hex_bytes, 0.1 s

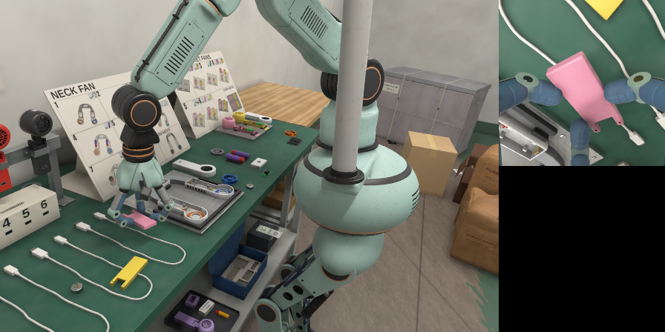R -196 462 647, -1 100 -1, -99 0 14, 37, tips 0 -27 131, 25 15 133, -21 10 132. Base. Camera 1315, 4 44 90, 100 -8 0

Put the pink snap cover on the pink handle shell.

6E47D17B17F37F87E2D7B800800800800800800800800800800800800
